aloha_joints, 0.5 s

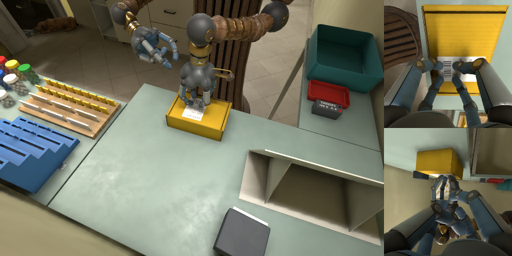R joints -16 -34 35 120 84 -69 -132, 423 -230 966, 54 74 -39, -48 66 57, 0, tips 0 34 122, 18 0 179, 0 42 179, -15 -1 179. L joints -18 15 -23 94 6 -108 -105, 527 -92 892, 0 0 -100, 84 55 0, 37, tips 0 28 179, 29 0 179, 0 -28 179, -28 -1 179. Torso joints 528. Base. Camera 1066 -52 1463, -57 -6 -82, -12 99 1
[-0.312, 0.267, -0.401, 1.648, 0.109, -1.892, -1.830, 0.19, 0.000, 0.028, 0.179, 0.029, 0.000, 0.179, 0.000, -0.028, 0.179, -0.028, -0.001, 0.179, -0.275, -0.601, 0.605, 2.086, 1.463, -1.212, -2.306, 0.00, 0.000, 0.034, 0.122, 0.018, 0.000, 0.179, 0.000, 0.042, 0.179, -0.015, -0.001, 0.179, 0.528, 0.000, 0.000, 0.000]

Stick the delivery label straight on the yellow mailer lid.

[-0.311, 0.266, -0.403, 1.634, 0.109, -1.880, -1.836, 0.19, 0.000, 0.029, 0.179, 0.029, 0.000, 0.179, 0.000, -0.029, 0.179, -0.028, 0.001, 0.179, -0.275, -0.600, 0.604, 2.085, 1.462, -1.211, -2.305, 0.00, 0.000, 0.034, 0.121, 0.018, -0.001, 0.179, 0.000, 0.042, 0.179, -0.015, -0.001, 0.178, 0.527, 0.000, 0.000, 0.000]
